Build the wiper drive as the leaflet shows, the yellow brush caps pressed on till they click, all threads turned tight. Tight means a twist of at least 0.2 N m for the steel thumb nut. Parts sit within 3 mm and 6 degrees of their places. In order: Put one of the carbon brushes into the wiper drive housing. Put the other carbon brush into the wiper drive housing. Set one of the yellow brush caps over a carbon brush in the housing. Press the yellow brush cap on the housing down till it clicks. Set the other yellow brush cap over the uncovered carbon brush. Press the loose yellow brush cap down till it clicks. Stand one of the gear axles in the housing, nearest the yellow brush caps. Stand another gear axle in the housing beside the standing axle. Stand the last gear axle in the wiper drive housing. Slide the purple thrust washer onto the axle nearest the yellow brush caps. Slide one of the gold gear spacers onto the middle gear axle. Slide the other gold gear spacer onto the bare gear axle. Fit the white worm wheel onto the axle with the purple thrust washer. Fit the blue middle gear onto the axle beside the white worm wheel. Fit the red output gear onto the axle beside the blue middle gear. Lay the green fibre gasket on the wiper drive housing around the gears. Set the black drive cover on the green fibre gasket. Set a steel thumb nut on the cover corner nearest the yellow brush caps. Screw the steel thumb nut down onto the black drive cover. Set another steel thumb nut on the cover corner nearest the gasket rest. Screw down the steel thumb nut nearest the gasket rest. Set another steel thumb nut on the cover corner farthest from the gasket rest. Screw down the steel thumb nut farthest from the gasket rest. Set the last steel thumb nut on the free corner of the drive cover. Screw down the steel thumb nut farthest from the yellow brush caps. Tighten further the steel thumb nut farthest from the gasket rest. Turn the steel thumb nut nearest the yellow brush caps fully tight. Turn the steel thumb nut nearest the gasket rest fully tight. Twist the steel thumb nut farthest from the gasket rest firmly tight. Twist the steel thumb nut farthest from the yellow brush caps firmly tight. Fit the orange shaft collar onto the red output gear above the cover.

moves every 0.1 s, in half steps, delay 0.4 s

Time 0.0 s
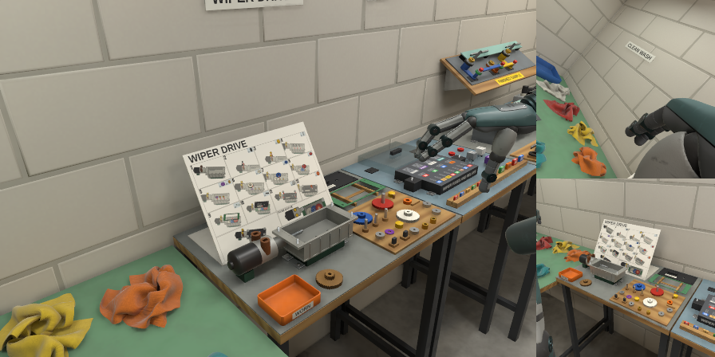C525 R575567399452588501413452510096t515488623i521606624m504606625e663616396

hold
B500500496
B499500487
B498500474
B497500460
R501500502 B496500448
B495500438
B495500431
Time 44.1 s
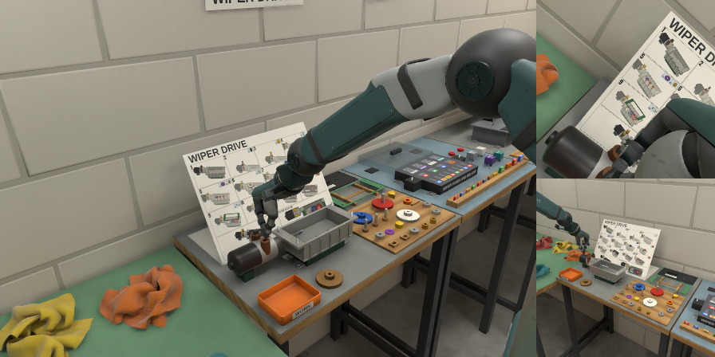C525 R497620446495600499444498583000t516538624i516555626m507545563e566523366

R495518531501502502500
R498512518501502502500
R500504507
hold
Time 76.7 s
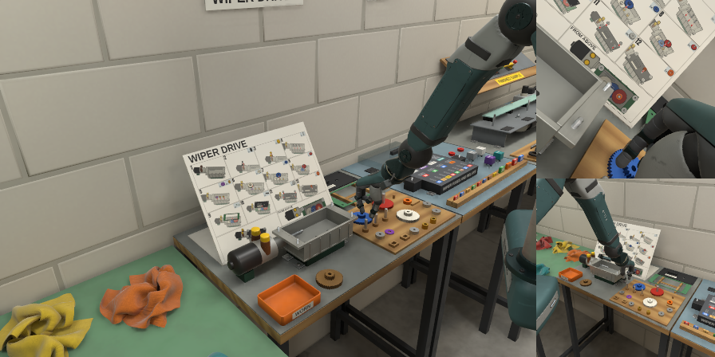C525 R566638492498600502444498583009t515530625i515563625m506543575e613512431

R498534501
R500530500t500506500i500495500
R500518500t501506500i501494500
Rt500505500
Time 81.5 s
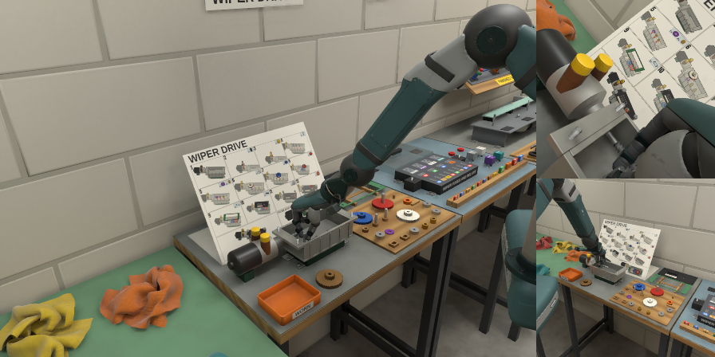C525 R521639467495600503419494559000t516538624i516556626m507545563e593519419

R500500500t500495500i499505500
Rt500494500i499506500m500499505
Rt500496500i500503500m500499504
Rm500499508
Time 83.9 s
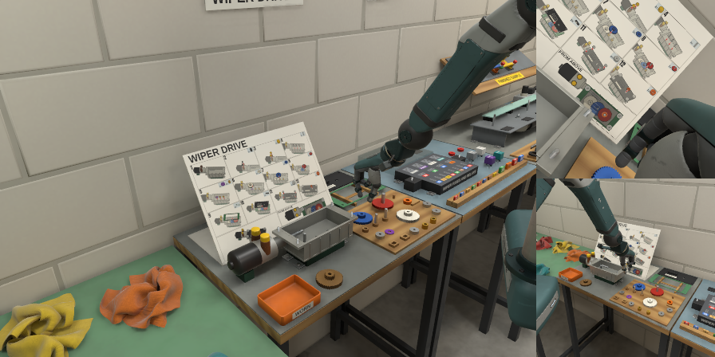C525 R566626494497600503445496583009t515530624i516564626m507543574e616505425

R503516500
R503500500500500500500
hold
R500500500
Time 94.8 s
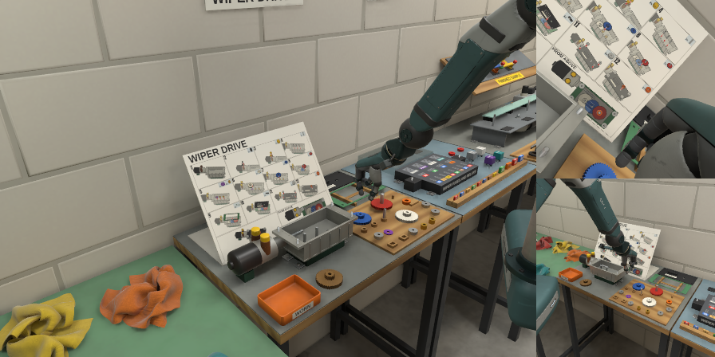C525 R565626495497600504444495583009t515530624i515564626m507544575e618506426

R507540503
hold
hold
hold
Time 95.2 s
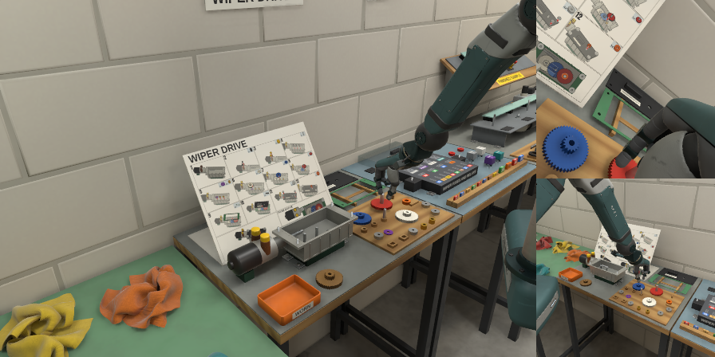C525 R582633505498600503456496590009t515530624i515564626m507544575e622510433

R500500500
hold
R500508500
R500522500
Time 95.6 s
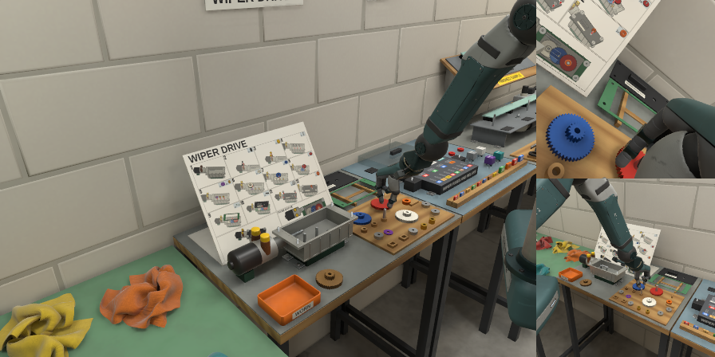C525 R582638506498600503456496590009t515530624i515564626m507544575e621513436

R500532500t500505500i500494500
R500534500499498498500
R500526500t500505500i501493500
Rt500505500i501493500
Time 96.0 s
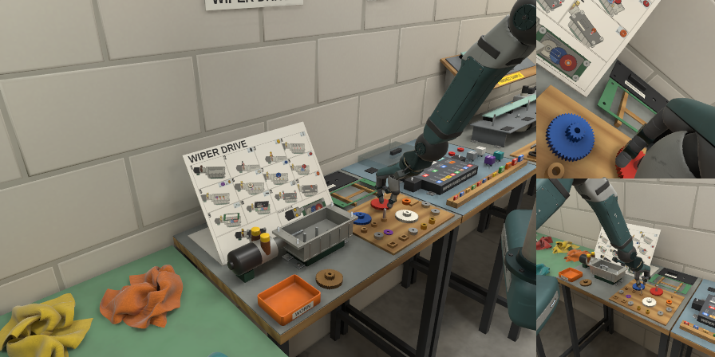C525 R582638506498600503456496590009t515530624i515564626m507544575e621513436

Rt500505500i501493500
Rt500501500
Rt500504498i501493497m500500499
Rt501510496i501492496m500500497
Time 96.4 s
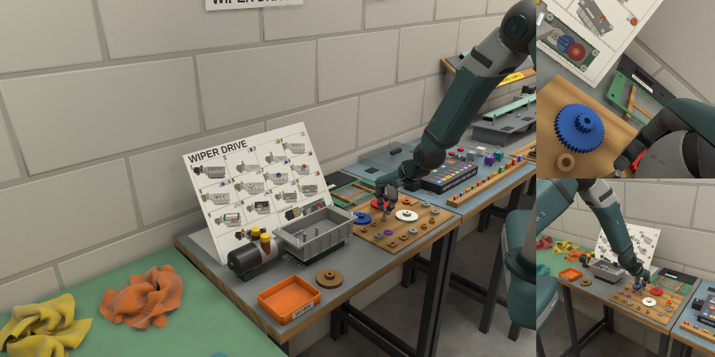C525 R582645506499600503456497590002t515534625i516558626m506544575e619517439

Rt502514495i502491496
R499486498m500500497
R494458495500498500500t501511496m500500497
R474438484500494500500t501510497m500500497
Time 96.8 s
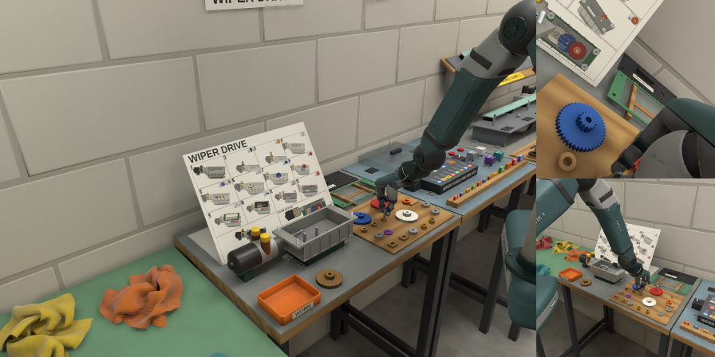C525 R582645506499600503456497590000t515534625i517553626m506544575e619518439

R444438466500488500500
R421446455500482500500i501489496m500500497
R411454451500480500500
R407460449500480500500
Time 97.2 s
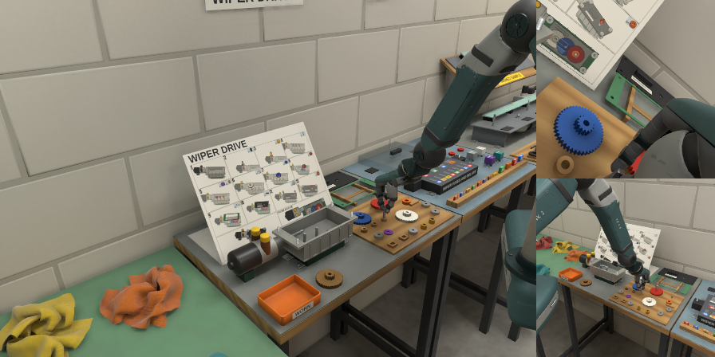C525 R582641505499600503455497589000t515537624i517554626m507544571e620515438

R406460447500480500500t502510497m500500497
R404462446500480500500
R404464446500480500500
R411486448500482500500m500501498
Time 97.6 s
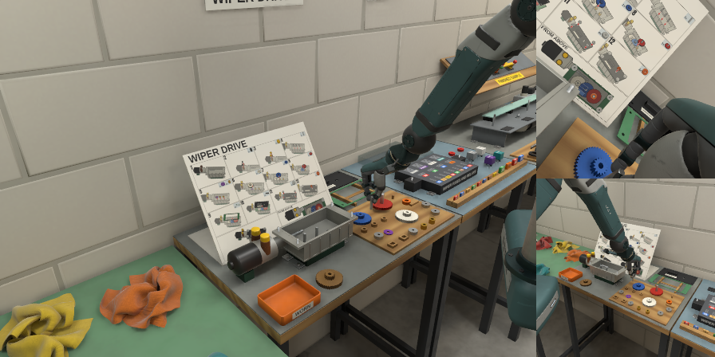C525 R568630497499600503445497584000t515537624i517554626m507544567e617508429

R421520455500484500500
R444552466500488500500
R471570484
R493560493
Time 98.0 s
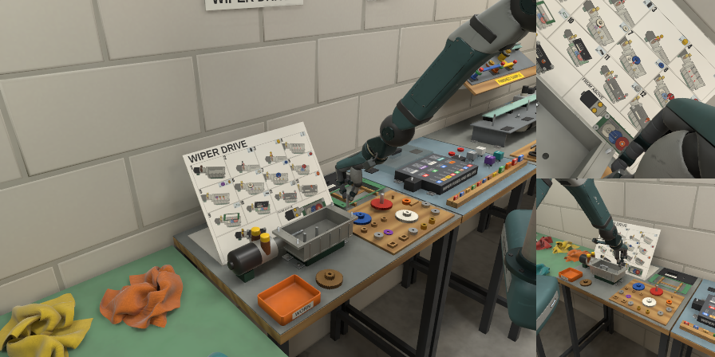C525 R549622487498600503434497575000t515536624i517554626m507544564e611506421

R500532497
hold
hold
hold
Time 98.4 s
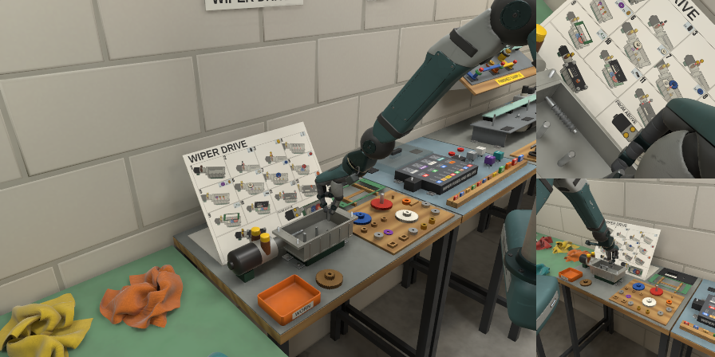C525 R537630481498600502427497569000t515536624i517554626m507545563e603512422

hold
hold
R502504499503498500500
R502506499
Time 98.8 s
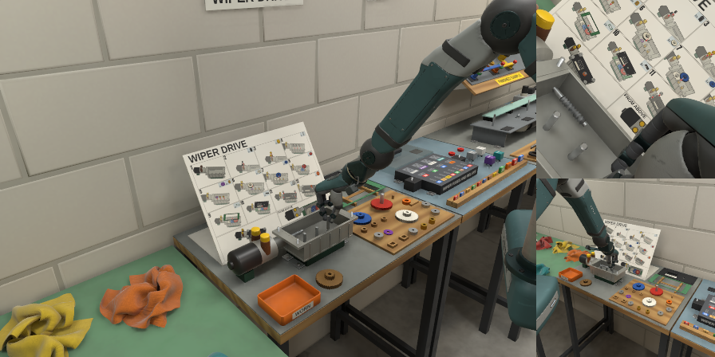C525 R537634480498600502427497569000t515536624i517554626m507545563e602514423

R502508499
R502506499
R502506499
R500506500
R500508500t503510497
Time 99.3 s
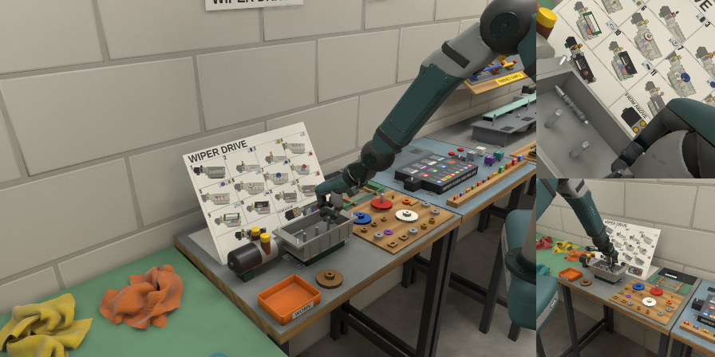C525 R537635480498600504427496568000t515536624i517554626m507545563e602515424

R500510500
R500510500
R500508500
hold
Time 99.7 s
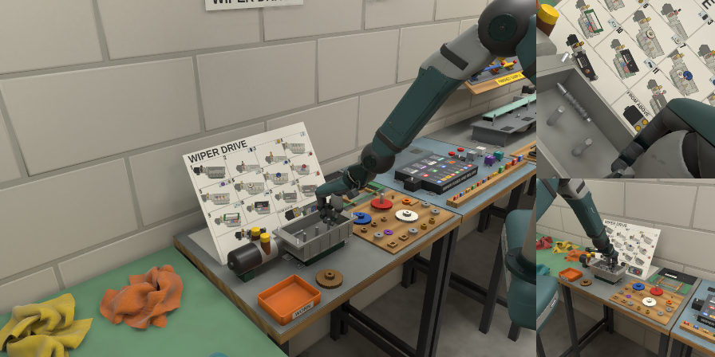C525 R537637480498600504427496568000t515536624i517554626m507545563e601515424

hold
Rt502508498i501492498
Rt500503499i500497499
Rt500499500i500501500
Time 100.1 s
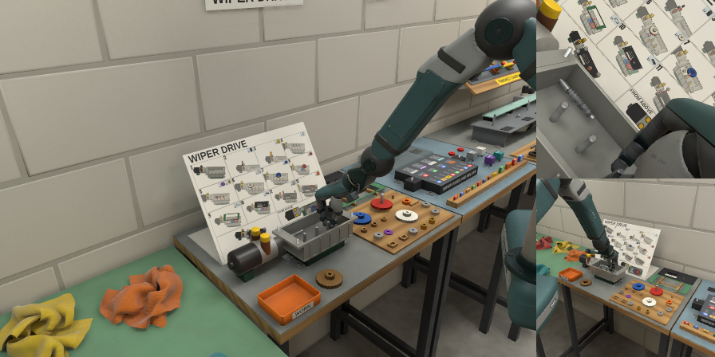C525 R537639480498600504427496568000t516536624i517554626m507545563e600517425

Rt500496500i500503499
Rt501495500i500505500
Rt500494500i499508499m500498503
Rt499498500i499505500m500498505
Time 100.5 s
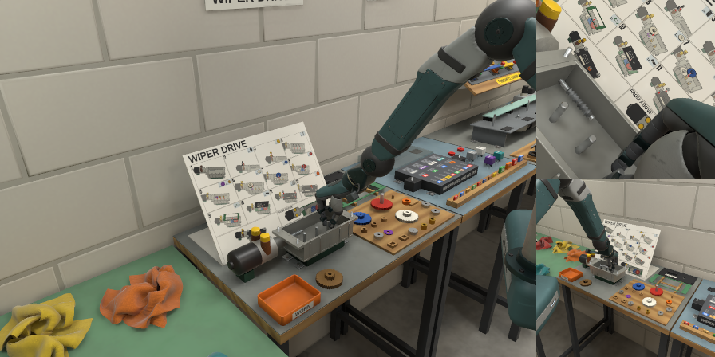C525 R537639480498600504427496568000t516536624i516555626m507545563e600517425

Rt499500500m500499508
hold
Rm500500504
R500492500m500500502
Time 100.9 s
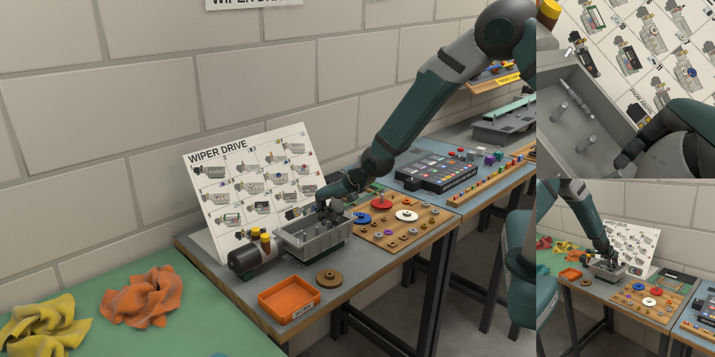C525 R537639480498600504427496568007t516530624i516561625m507544565e600517425

R502462499m500500502
R508434501500502500500t500494500i500506500m500500502
R540436508498508501500t500491500i500509500
R573460516497516502500i499508500
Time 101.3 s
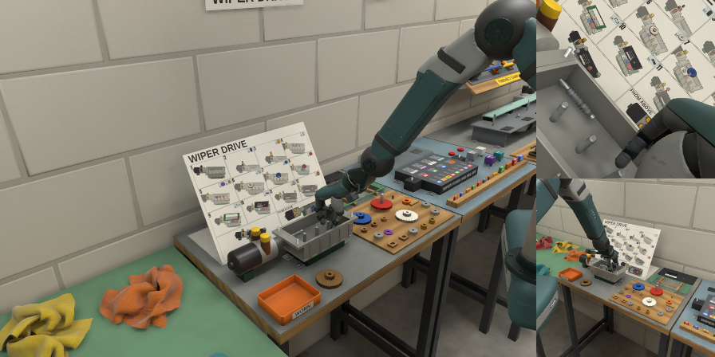C525 R537639480498600504427496568007t515531624i516562626m507543572e600517425

R597496522496522501500
R605522523496524501500
R605534523496526501500
R606538525496526501500
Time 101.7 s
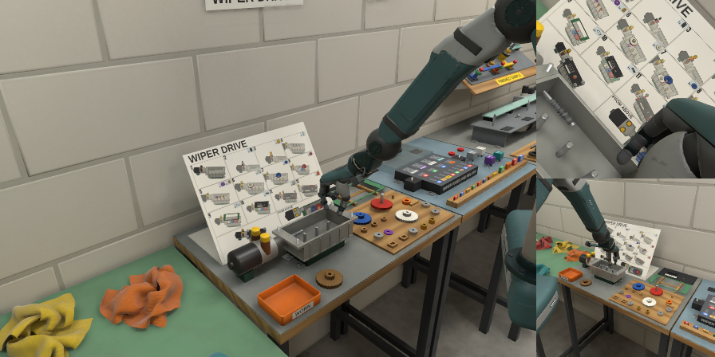C525 R542628481497600503430496571016t515525624i516569626m507543574e605510422

R606544525496526501500
R600550522496526501500
R570560516498518501500
R540564508500510500500
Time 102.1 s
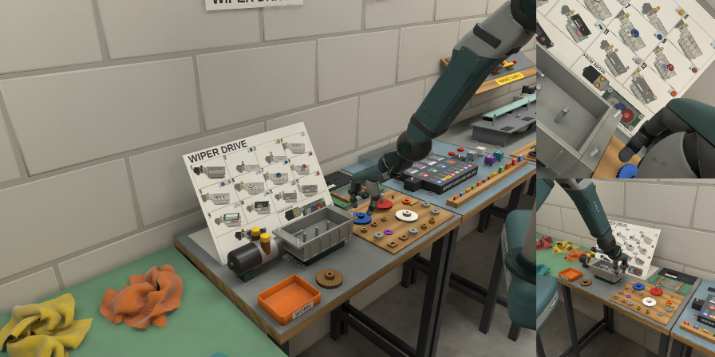C525 R563632485496600500443497582020t515522624i515571626m507543574e613506424

R518544504
R507516503
R503502500500500500500
hold
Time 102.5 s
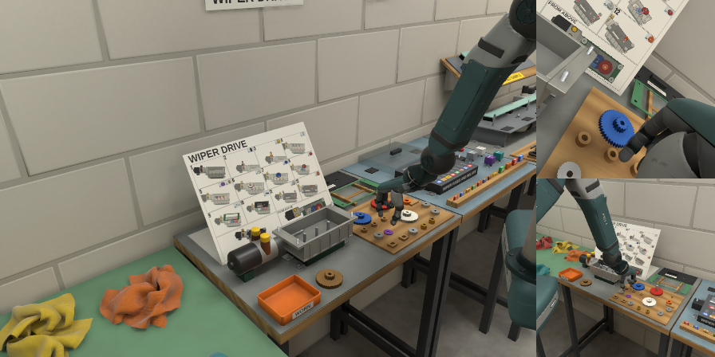C525 R580643489494600499456499590020t515522624i515571626m507543574e618510432

hold
R501502502
R503506500
R503510500
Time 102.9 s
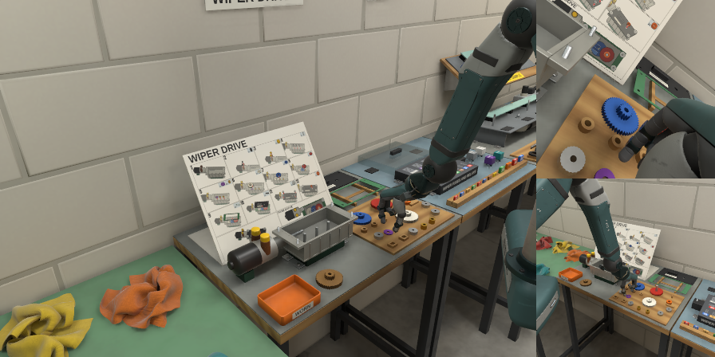C525 R581647489495600499457499590020t515522624i515571626m507543574e617514435

R500510500
R500508500
R500508500
R500508500
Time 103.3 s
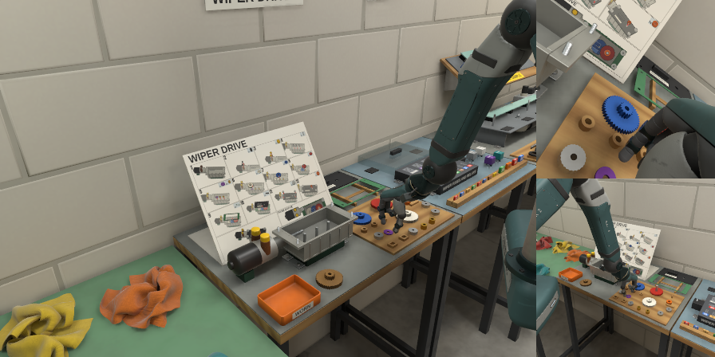C525 R582648489495600499457499590020t515522624i515571626m507543574e617514435

R500510500
R500510500
R500508500
R500500500
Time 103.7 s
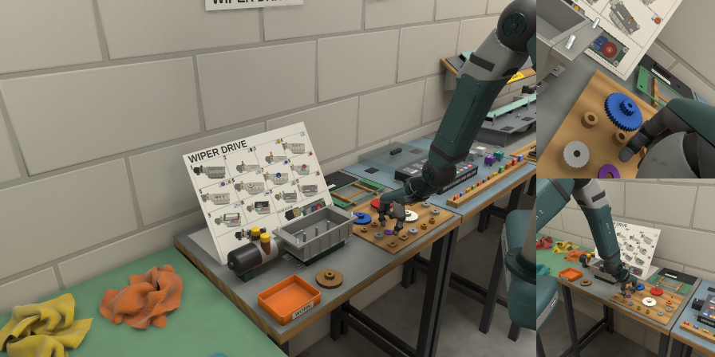C525 R581650489495600499457499590020t515522624i515571626m507543574e616516436

hold
hold
R502500499
R502500499
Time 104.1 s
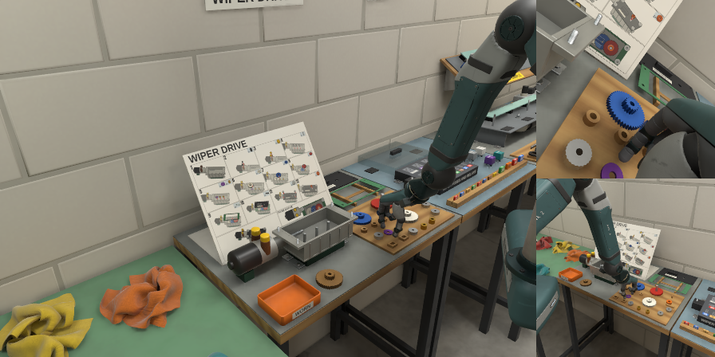C525 R581651489495600499457499590021t515522624i515571625m507543574e616517437

hold
Rt500505500i500494500
hold
Ri500494500
Rt500504500i501493500
Ri501493500
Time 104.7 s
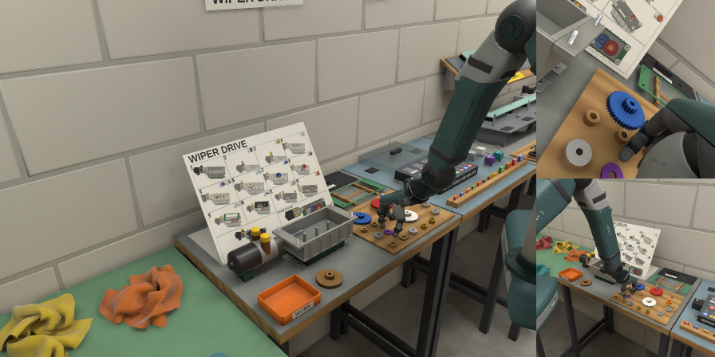C525 R581651489495600499457499590021t515522624i515571626m507543574e616517437

Rt500504500i501493499
Rt500504500i501493499
Rt500504500i500499500
Rt500504500
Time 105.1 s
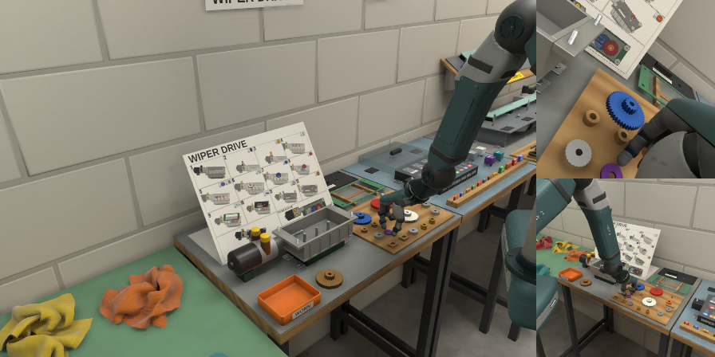C525 R581651489495600499457499590012t515527624i515565626m507543574e616517437

Rt500504500
Rt500505500
Rt500505500
Rt500505500
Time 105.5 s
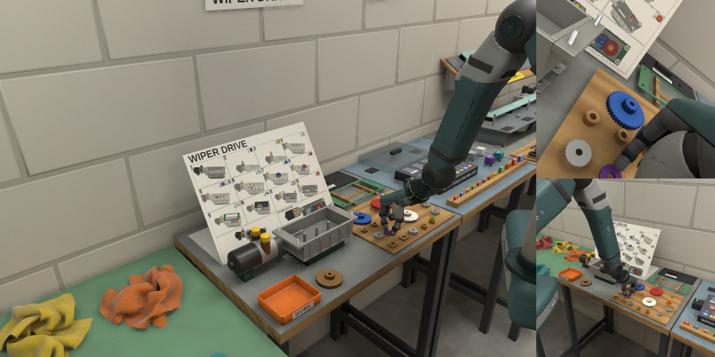C525 R581651489495600499457499590005t516531624i516558625m507543574e616517437

Rt500505500
Rt500502499i501496499
Rt500507497i501490497m500501498
Rt501512495i502485495m500500497
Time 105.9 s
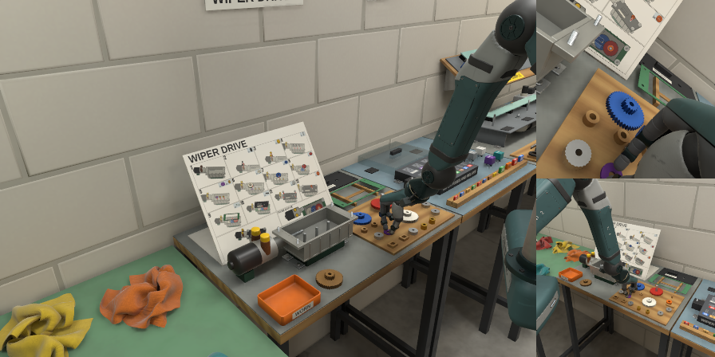C525 R581651489495600499457499590000t516536624i516559626m507543574e616517437

Rt501514495i502484495m500500497
Rm500500497
Rm500500497
Rm500500497
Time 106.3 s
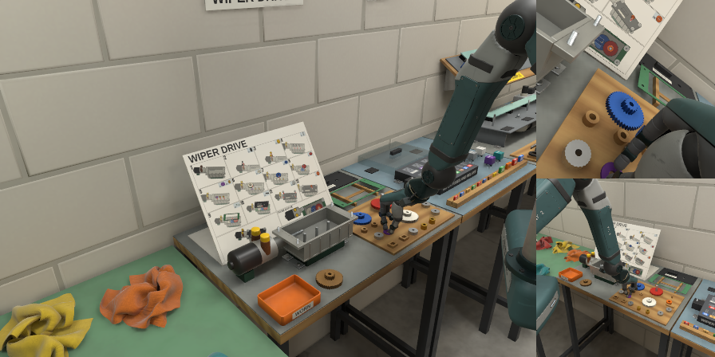C525 R581651489495600499457499590000t516538625i516560626m507543574e616517437

hold
Rm500500497
R502498499
R502474499m500500497
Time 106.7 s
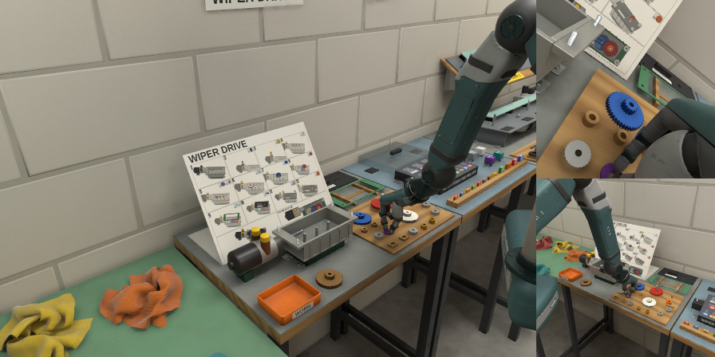C525 R581651489495600499457499590000t515537625i516559626m507544569e616517437

R500442500t501512496i502488495m500500497
R500410500t501508497i502492497
R495394496500498500500t500507498i501494498m500501499
R471396491500494500500
R444414481500488500500t501508497i501492497
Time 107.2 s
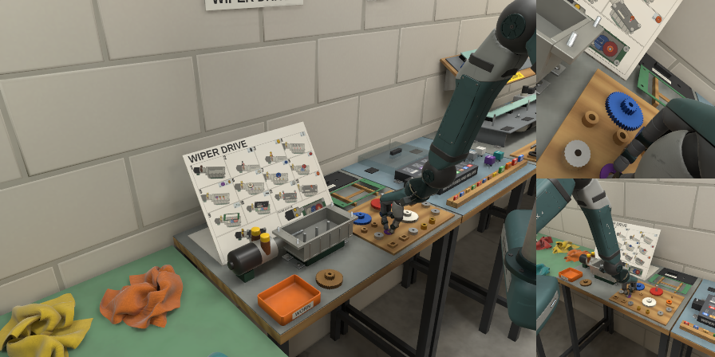C525 R581649489495600499457499590000t515537625i516558626m507544565e617515436

R417452471499482498500t501509497
R400488463499478498500
R390512460500476500500i501491497
R386520458501478502500t502511496i502489496m500500499
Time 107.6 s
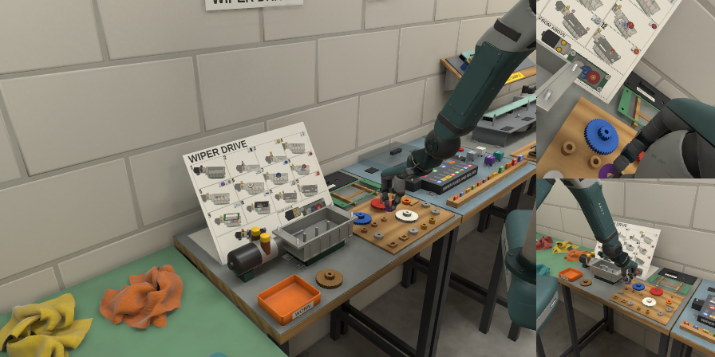C525 R581631489495600499456498590000t515537624i516558626m507544563e622502424

R387522456501478502500t502513496i502488496
R388522457500478500500t502514495i502487495
R388522457500480500500t502515495i502486495
R391520458498482501500
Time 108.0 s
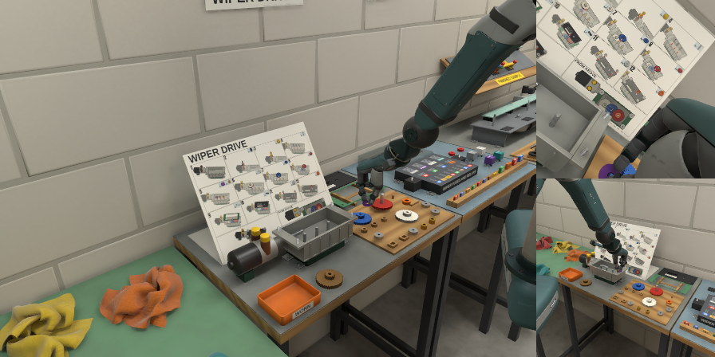C525 R561624482496600498443499582000t514536624i516558625m507545563e616502420

R400518461500484503500
R417516466501486502500
R449510477
Rt502512496i501488496
